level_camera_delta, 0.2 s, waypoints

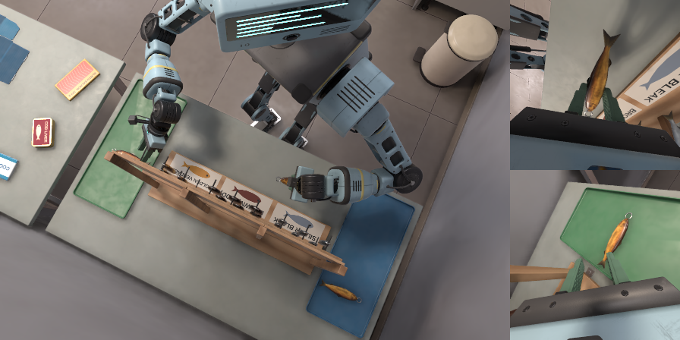R -388 1356 314, -53 69 -49, -33 36 87, 42. L 140 1363 212, -18 96 20, -22 16 -96, 30. Base. Camera 1447, 0 98 19, 100 0 0

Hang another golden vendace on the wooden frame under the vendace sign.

R484504500506510486500 L449493522500490507498 B500500500
